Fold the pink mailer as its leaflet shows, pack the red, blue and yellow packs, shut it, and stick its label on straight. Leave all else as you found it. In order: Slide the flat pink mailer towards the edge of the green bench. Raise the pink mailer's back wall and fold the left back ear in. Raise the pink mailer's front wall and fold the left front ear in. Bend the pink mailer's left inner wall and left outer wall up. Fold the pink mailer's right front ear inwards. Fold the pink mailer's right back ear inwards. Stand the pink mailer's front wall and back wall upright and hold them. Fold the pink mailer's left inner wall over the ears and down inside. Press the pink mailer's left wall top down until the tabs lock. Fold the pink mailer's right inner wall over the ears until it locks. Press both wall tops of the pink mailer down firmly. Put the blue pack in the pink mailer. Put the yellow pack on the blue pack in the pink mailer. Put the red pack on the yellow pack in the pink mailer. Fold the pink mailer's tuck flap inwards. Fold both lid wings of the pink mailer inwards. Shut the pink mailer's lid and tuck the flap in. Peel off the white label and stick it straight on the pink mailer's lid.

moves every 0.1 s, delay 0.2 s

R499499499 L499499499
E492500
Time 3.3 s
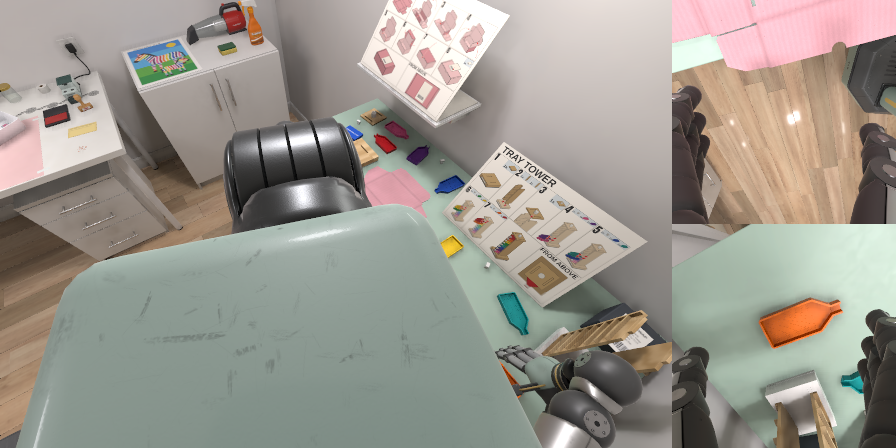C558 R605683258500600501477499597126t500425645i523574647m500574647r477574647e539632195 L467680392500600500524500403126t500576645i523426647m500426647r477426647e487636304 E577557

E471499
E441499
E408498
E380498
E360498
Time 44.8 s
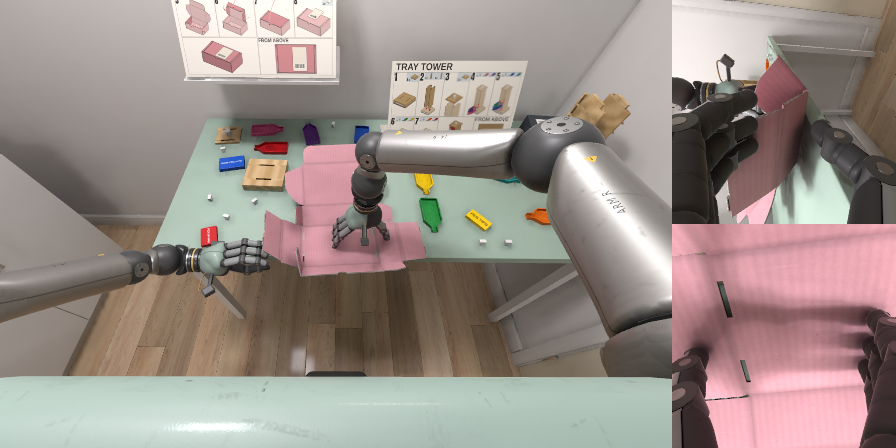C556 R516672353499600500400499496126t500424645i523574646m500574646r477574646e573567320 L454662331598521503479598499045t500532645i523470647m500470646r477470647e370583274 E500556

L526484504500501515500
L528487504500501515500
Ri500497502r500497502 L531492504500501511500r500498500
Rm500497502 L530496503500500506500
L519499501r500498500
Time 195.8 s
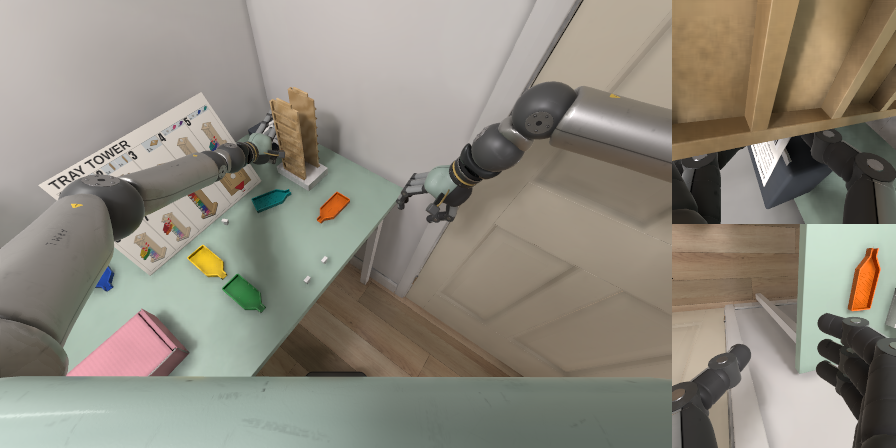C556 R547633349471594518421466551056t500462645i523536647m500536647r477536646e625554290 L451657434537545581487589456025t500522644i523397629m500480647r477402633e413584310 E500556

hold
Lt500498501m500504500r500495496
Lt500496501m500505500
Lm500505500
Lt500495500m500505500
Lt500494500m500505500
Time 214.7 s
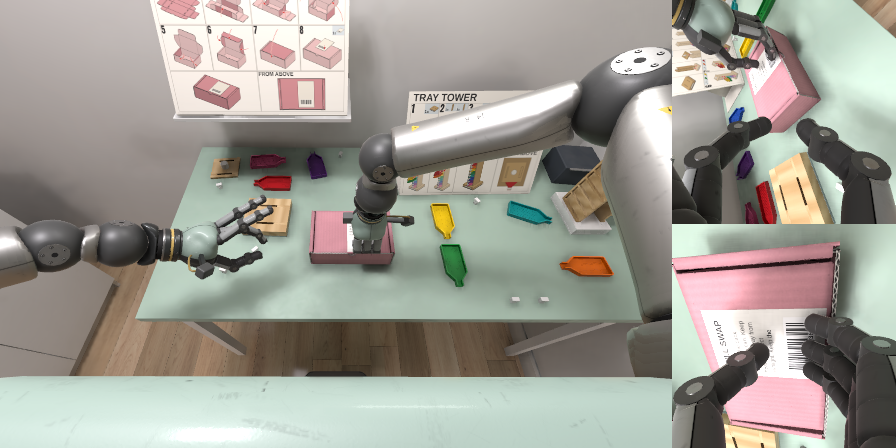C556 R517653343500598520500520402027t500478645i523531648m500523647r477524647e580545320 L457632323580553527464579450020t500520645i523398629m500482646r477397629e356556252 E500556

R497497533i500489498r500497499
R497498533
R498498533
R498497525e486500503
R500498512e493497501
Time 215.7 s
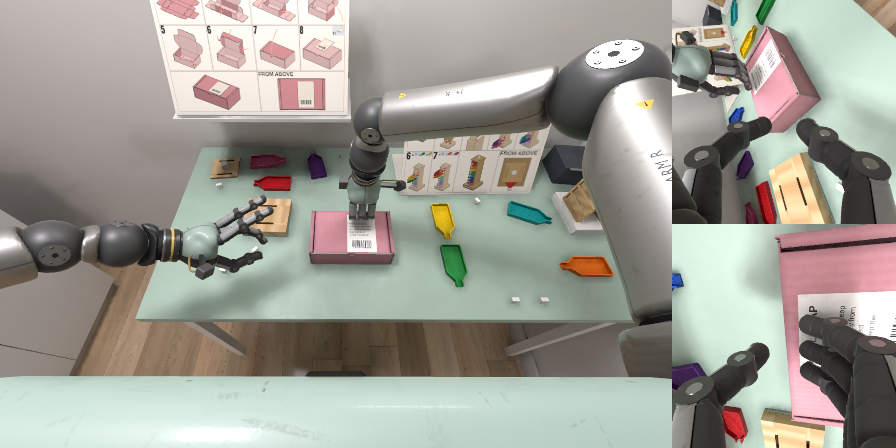C556 R515651365500598520500520402025t500478645i523521647m500521646r477521647e573545321 L457632322580553527464579450020t500520645i523398629m500482646r477397629e356556252 E500556

R501500499 L501500499
hold
R501500499
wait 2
R501505499 Lt500502500m500498501
R501510498 Lt500506500m500494501
R501511498 Lt500509500m500491500
R501510497 Lt500511500m500489500
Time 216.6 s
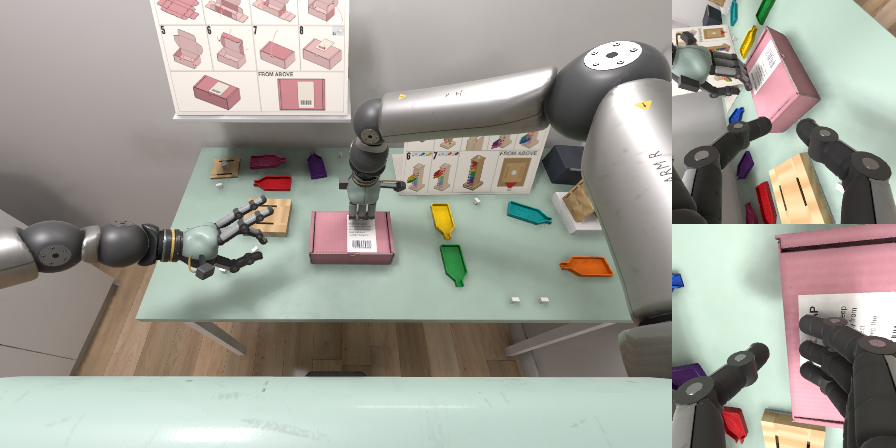C556 R515653365500598520500520402025t500478645i523521647m500521646r477521647e572547321 L457633322580553527464579450022t500520645i523398629m500481647r477397629e356556252 E500556

R501508491 Lt500512500m500488500
R501508483i500501501 Lt500513500m500488500
R501507478m500504502r500504502 Lt500513500m500488500
R501506475i500507503m500506503r500507503 Lt500513500m500488500
R501505474i500509503m500508503r500509503 Lt500513500m500488500
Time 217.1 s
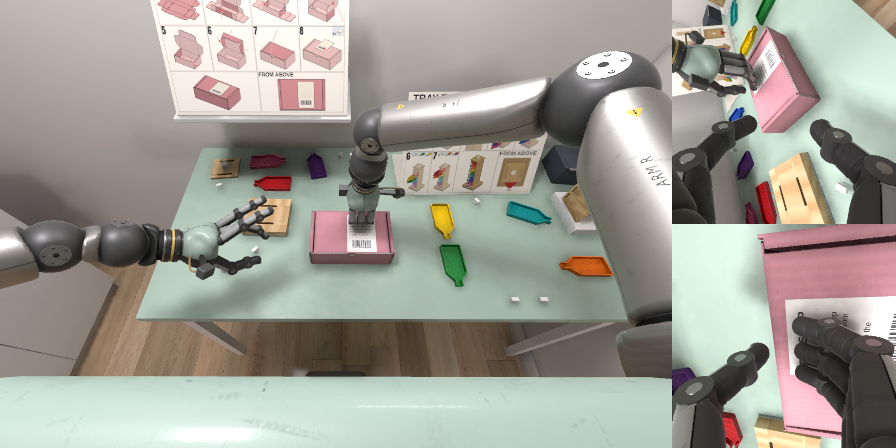C556 R515655362500598521500521402020t500478645i523515645m500516644r477515644e573548321 L457633323580553527464579450048t500533645i523398629m500468647r477397629e356556252 E500556

R502505474i500511503m500510504r500510504 L501499499t500513500m500488500
R502505475i500511503m500510503r500511503 Lt500512500m500489500
R501506475i500511503m500511503r500511503
R501506475i500511503m500511503r500511503
R502503475499501500500m500511503r500511503
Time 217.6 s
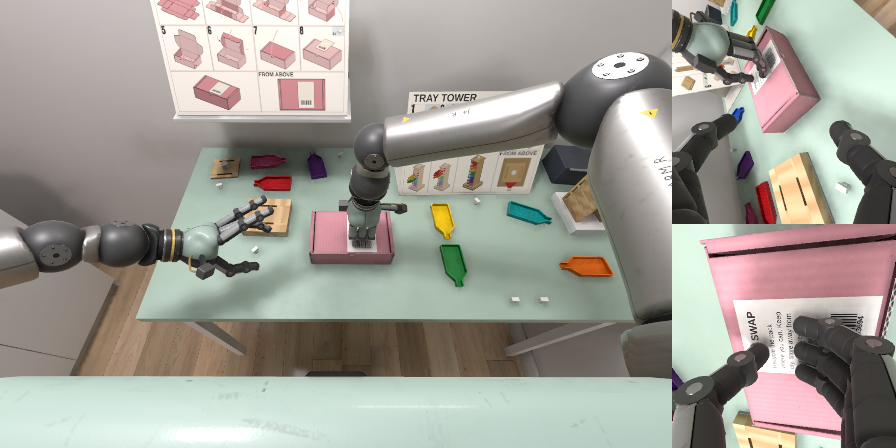C556 R514656350500598521500521402021t500478645i523517645m500517645r477517645e577548321 L457633323580553527464579450086t500552646i523398629m500449647r477397629e356556252 E500556

R503489483498507501500i500511503m500511503r500511503
R504474492497513501500m500510503e502484499
R510468495497516502500i500499500m500499500r500499500
R519472492496516502500i500494499m500494499r500494499
R528480488496516502500i500493498m500493498r500493498
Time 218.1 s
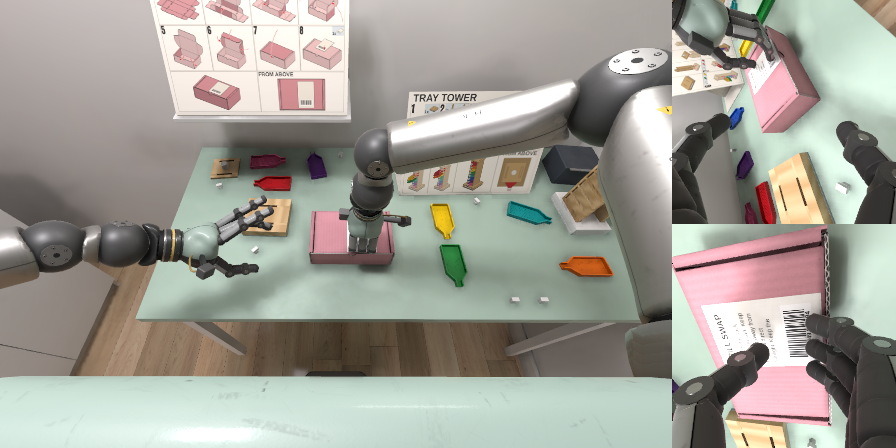C556 R515650342501598518487518403032t500478645i523528648m500528649r477528648e580544319 L457634323580553527464579450091t500555645i523398629m500447647r477397629e356556252 E500556

R534484486496517502500
R537488485496517501500
R537488485496516501500
R537488485496516502500i500499500e532491481
R537488484496516502500m500499500e532482478
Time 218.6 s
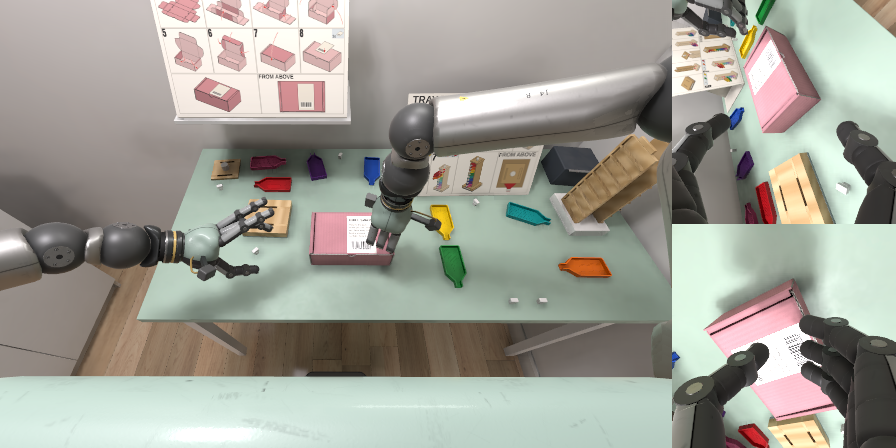C556 R532641336502599510457510410025t500478645i523521646m500521647r477521647e598540312 L457634323580553527464579450091t500555645i523398629m500447647r477397629e355556253 E500556

R537488484496516501500e531484477
R538487484496517501500
R537489485496516502500
R534490486496515502500
R521493491498509501500
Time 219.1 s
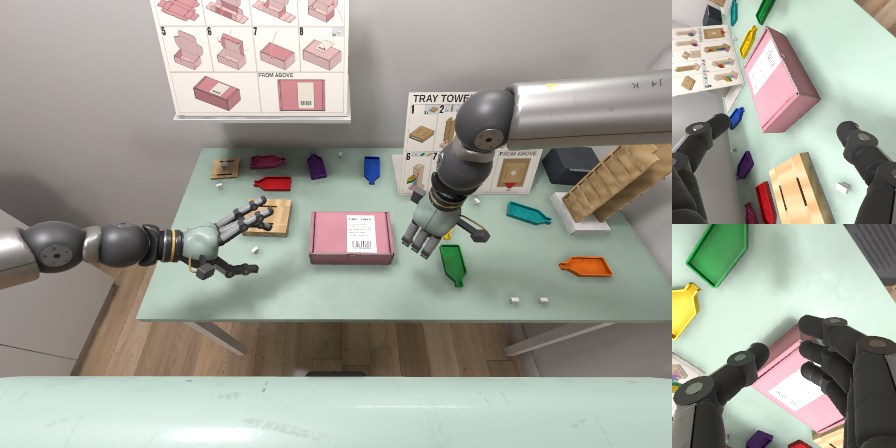C556 R552633328501600503431502428025t500478645i523521646m500521647r477521647e616534298 L457633323580553527464579450091t500555645i523398629m500447647r477397629e356556252 E500556

R507497496
hold
hold
hold
R501500499
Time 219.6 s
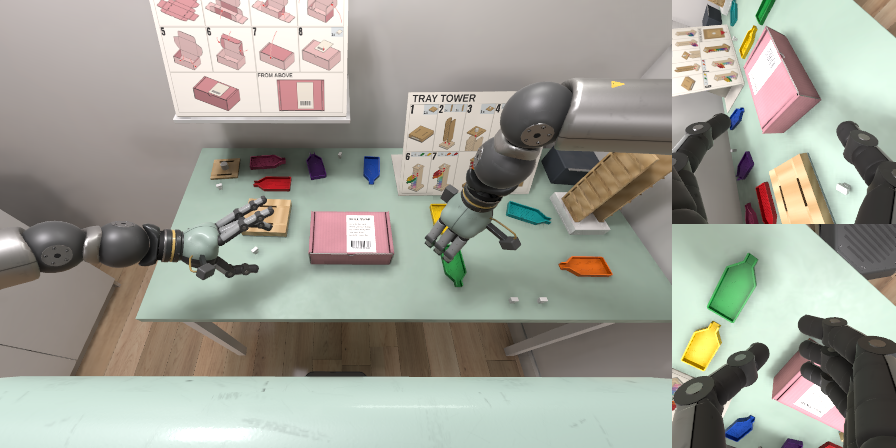C556 R559631325499600500424500436025t500478645i523521646m500520647r477521647e621535294 L457633323580553527464579450091t500555645i523398629m500447647r477397629e355556252 E500556

hold
hold
hold
L500499499
hold
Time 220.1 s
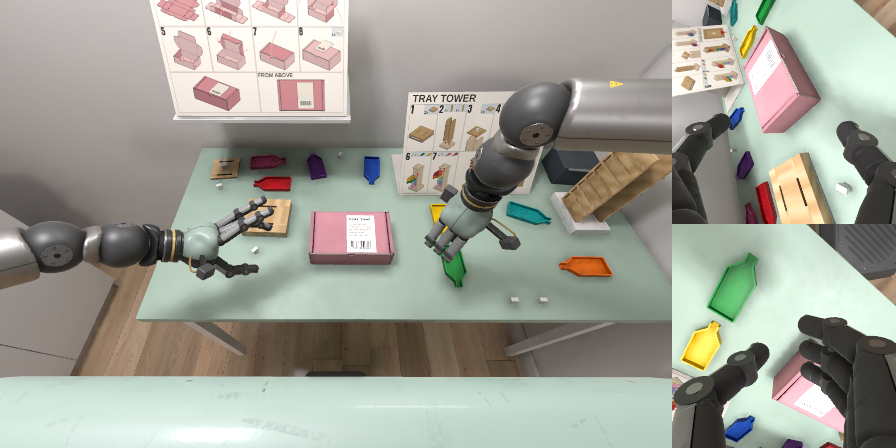C556 R559631325499600500424500435025t500478645i523521646m500520647r477521647e621535294 L457633323580553527464579450091t500555645i523398629m500447647r477397629e355556252 E500556

hold
hold
hold
hold
hold
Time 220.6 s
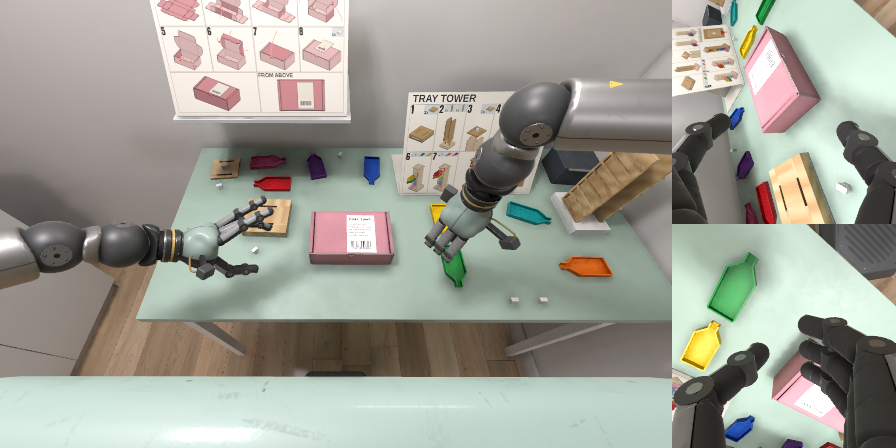C556 R559631325500600500424500435025t500478645i523521646m500520647r477521647e621535294 L457633323580553527464579450091t500555645i523398629m500447647r477397629e355556252 E500556

done
